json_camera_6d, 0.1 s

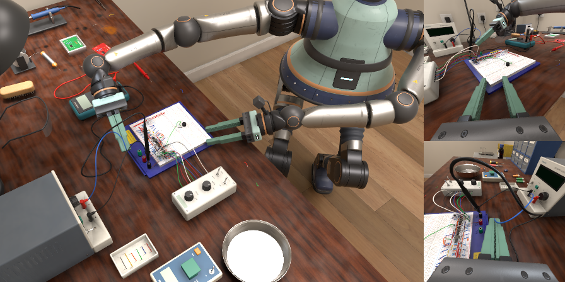R -224 15 965, 36 93 -10, -90 32 -29, 1. L -4 -16 1049, -96 21 16, -6 -77 63, 36. Camera 817, 2 -64 -77
{"right": {"position": [-0.224, 0.015, 0.965], "rotation": [0.233, -0.193, -0.953, -0.904, 0.318, -0.285], "gripper": 0.001}, "left": {"position": [-0.004, -0.016, 1.049], "rotation": [-0.257, -0.603, -0.755, -0.057, -0.771, 0.635], "gripper": 0.036}}

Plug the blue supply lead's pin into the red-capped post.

{"right": {"position": [-0.216, 0.022, 0.965], "rotation": [0.193, -0.310, -0.931, -0.893, 0.338, -0.298], "gripper": 0.000}, "left": {"position": [-0.002, -0.006, 1.059], "rotation": [-0.293, -0.586, -0.755, -0.065, -0.776, 0.628], "gripper": 0.036}}
